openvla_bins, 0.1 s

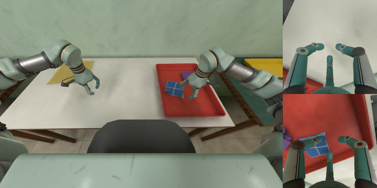R 297 -13 592, 0 58 82, -88 39 -28, 51, tips 0 -33 146, 29 17 146, -29 17 146. L -296 -29 571, 0 58 82, -97 -20 14, 37, tips 0 26 146, 23 -13 146, -23 -13 147. Base. Head 0 54. Camera 588, 0 -58 -82

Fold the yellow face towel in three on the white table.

129 128 128 128 128 128 93 128 128 128 128 128 128 128 128 128 128 128 128 128 128 128 66 128 128 128 128 128 128 128 128 128 128 129 128 128 128
